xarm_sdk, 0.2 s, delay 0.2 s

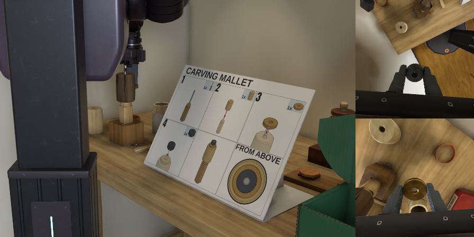R 487 -124 163, 0 0 -100, 96 -27 0, 43. L 377 59 422, 0 0 -100, -99 -12 0, 30. Base. Camera -1010 -226 470, 96 -3 -27, -3 -100 1
right.set_servo_cartesian([487.3, -123.5, 162.6, -179.9, 0.1, 74.2])
right.set_gripper_position(331)
left.set_servo_cartesian([377.1, 58.8, 421.9, 179.9, -0.2, -83.3])
left.set_gripper_position(232)
base.move(0.0, 0.0, 0.0)

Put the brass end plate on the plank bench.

right.set_servo_cartesian([511.2, -124.9, 67.1, -180.5, 0.0, 64.3])
right.set_gripper_position(233)
left.set_servo_cartesian([377.2, 59.0, 422.0, 179.9, -0.2, -83.3])
left.set_gripper_position(158)
